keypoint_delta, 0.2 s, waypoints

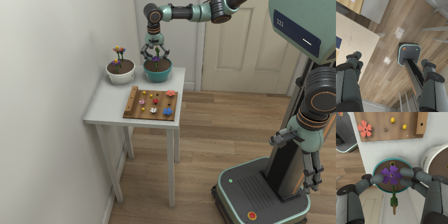R -79 784 1190, 0 100 0, -99 0 12, 32, tips 0 -26 129, 12 23 130, -12 23 130. L 294 594 428, 0 100 0, -34 0 94, 126, tips 0 75 145, 12 -74 147, -12 -74 147. Base. Camera 931, -2 69 72, 100 2 0

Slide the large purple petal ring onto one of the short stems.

R497507501496501499505501499t500500500i500500500m500499500 L500500500 B500500500
